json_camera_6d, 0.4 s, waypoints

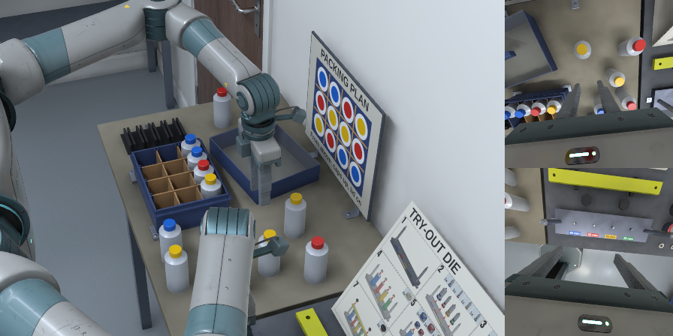R -38 292 1237, -1 77 64, 30 61 -73, 128. L 17 53 1624, 2 76 65, 35 60 -72, 42. Base. Camera 1228, 1 -77 -64
{"right": {"position": [-0.038, 0.292, 1.237], "rotation": [0.953, -0.185, 0.241, 0.304, 0.609, -0.733], "gripper": 0.128}, "left": {"position": [0.017, 0.053, 1.624], "rotation": [0.937, -0.243, 0.249, 0.348, 0.604, -0.717], "gripper": 0.042}, "base": [0.000, 0.000, 0.000]}

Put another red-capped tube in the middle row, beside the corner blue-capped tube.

{"right": {"position": [-0.037, 0.292, 1.237], "rotation": [0.953, -0.184, 0.241, 0.304, 0.609, -0.733], "gripper": 0.128}, "left": {"position": [0.133, 0.126, 1.556], "rotation": [0.938, -0.215, 0.273, 0.348, 0.602, -0.719], "gripper": 0.042}, "base": [0.000, 0.000, 0.000]}
